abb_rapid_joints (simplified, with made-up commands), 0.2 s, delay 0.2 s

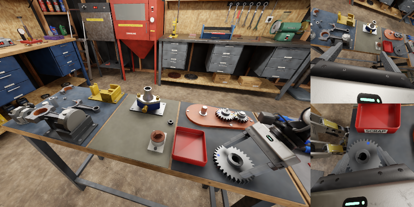R joints 114 107 -124 126 -64 68 -71, 279 -289 36, 7 64 -76, 99 -11 0, 81. L joints 27 81 38 136 -66 90 31, 299 259 327, 67 -43 -61, -47 -88 10, 110. Torso joints 350. Base. Head -9 37. Camera 126 -13 394, 79 -12 -60, -15 -99 0
T_ROB_R: MoveAbsJ [114.0,106.7,-123.9,126.3,-64.2,68.4,-70.5], v10, fine, tool0;
T_ROB_R: g_MoveTo 81.5;
T_ROB_L: MoveAbsJ [26.7,80.6,37.5,136.2,-65.9,89.9,31.0], v10, fine, tool0;
T_ROB_L: g_MoveTo 110.0;
Set_torso [350.4];
Set_base [0.0,0.0,0.0];
Set_head [-8.7,37.1];

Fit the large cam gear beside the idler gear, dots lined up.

T_ROB_R: MoveAbsJ [113.7,106.6,-124.3,126.2,-64.5,67.8,-70.9], v10, fine, tool0;
Set_base [-0.1,0.0,0.0];
Set_head [-8.5,37.2];
